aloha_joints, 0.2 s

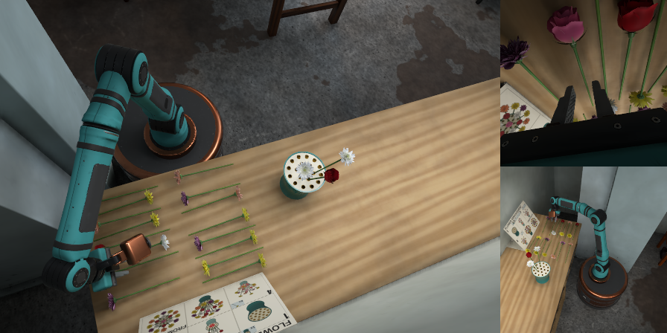R joints 41 13 95 19 84 -124, 622 -385 872, 7 37 -93, -98 19 0, 28. Base. Camera 832 -183 1968, -26 28 -92, 51 85 11
[0.708, 0.230, 1.653, 0.334, 1.462, -2.160, 0.25, 0.000, 0.000, 0.000]

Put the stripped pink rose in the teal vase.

[0.693, 0.224, 1.680, 0.338, 1.438, -2.153, 0.25, 0.000, 0.000, 0.000]
